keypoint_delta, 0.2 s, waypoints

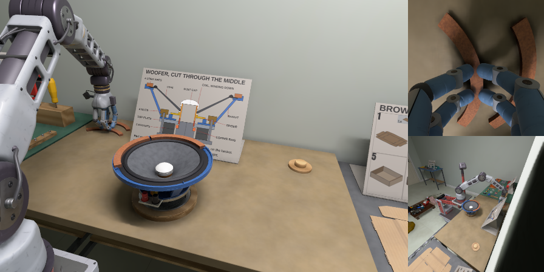R -388 468 992, 0 100 0, 26 0 96, 3, tips 18 -10 145, 18 9 146, -18 11 145, -18 -10 145. Base. Camera 488, 2 45 89, 100 -5 0

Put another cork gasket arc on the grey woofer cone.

R500499500501500504499500495t500506498i500490495m500491497r500511496 B500500500
